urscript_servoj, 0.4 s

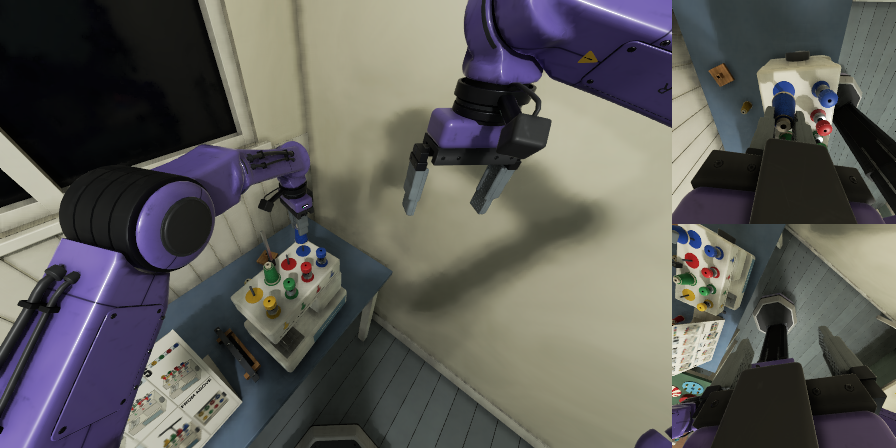R joints 152 41 68 99 7 -133 104, 388 -169 1320, 0 0 -100, 0 -100 0, 94. L joints 130 -13 9 62 25 -80 -15, 611 91 1065, 0 0 -100, -80 -60 0, 28. Torso joints 800. Base. Camera 133 -3 1521, 73 -2 -68, -3 -100 0
servoj([2.6560, 0.7214, 1.1924, 1.7219, 0.1198, -2.3272, 1.8173]) # right
rq_move(0) # right
servoj([2.2772, -0.2311, 0.1545, 1.0816, 0.4309, -1.3898, -0.2695]) # left
rq_move(180) # left
set_torso([0.800])
set_base([0.000, 0.000, 0.0000])

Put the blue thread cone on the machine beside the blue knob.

servoj([2.6563, 0.7200, 1.1922, 1.7201, 0.1210, -2.3282, 1.8175]) # right
servoj([2.2299, -0.2132, 0.1807, 1.0970, 0.3565, -1.3178, -0.2733]) # left
rq_move(206) # left
set_base([0.000, 0.000, -0.0004])
